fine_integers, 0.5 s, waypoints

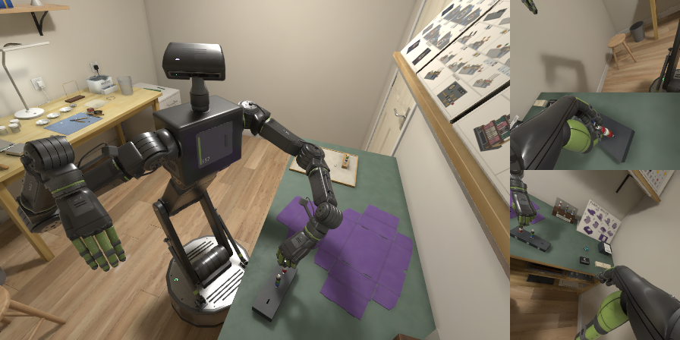R 257 -441 341, 0 0 -100, 100 0 0, 96, tips 15 -12 123, 21 106 124, 4 106 125, -13 107 122, -28 104 102. L 502 -28 96, 1 1 -100, 36 93 1, 0, tips 15 -41 123, 25 -61 126, 6 -50 121, -10 -41 57, -22 -42 51. Base. Camera 724 -485 835, -53 60 -60, 72 69 6
25721,-44113,34126,-22197,-22187,16,9600,1495,-1205,12306,2111,10566,12424,395,10633,12532,-1254,10669,12162,-2815,10436,10223,50164,-2790,9588,5820,30799,146,0,1522,-4088,12301,2528,-6148,12585,551,-5006,12148,-1002,-4113,5664,-2168,-4163,5141,0,0,0

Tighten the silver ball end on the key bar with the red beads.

25657,-44143,34134,-22198,-22191,1,9600,1492,-1200,12307,2112,10562,12425,393,10631,12533,-1256,10665,12164,-2816,10434,10224,49876,-2805,9541,12856,28671,116,0,1556,-5185,11904,2210,-4848,12185,644,-5825,12591,-1000,-4242,5588,-2102,-4095,5175,-10,11,2
